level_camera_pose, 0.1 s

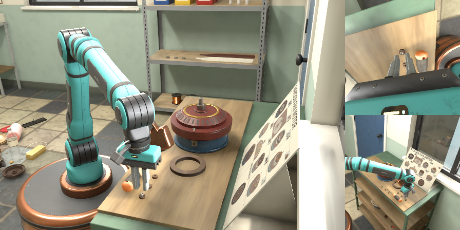R -106 567 784, 0 100 0, -95 0 32, 16. Base. Camera 620, -1 41 91, 100 4 0
R473642446500600500405500532016 B500500500

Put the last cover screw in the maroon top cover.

R474647446
